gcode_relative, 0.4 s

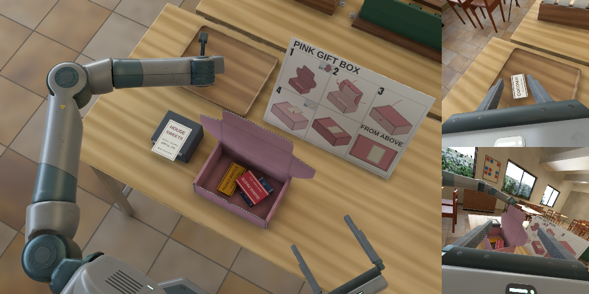R 440 -250 304, 52 85 -7, 85 -51 16, 128. L 797 321 107, 51 38 -77, 59 -80 -1, 66. Base. Camera 90 -230 1486, 33 23 -92, 53 -85 -3

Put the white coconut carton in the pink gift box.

T1 G91 G1 X-0.3 Y0.1 Z0.1
T2 G91 G1 X2.3 Y0.8 Z-6.2 A0.1 B-0.1 C0.4 S66.2
